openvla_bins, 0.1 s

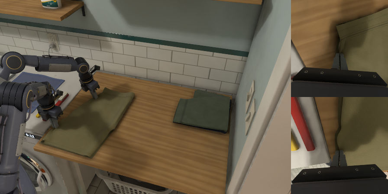R -454 141 1249, 4 78 62, 93 21 -32, 2. L -290 -5 1423, 18 70 69, 74 37 -56, 2. Base. Camera 927, -1 -77 -64

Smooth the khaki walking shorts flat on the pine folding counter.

127 128 128 125 133 122 0 127 127 128 120 134 119 0 128 128 128
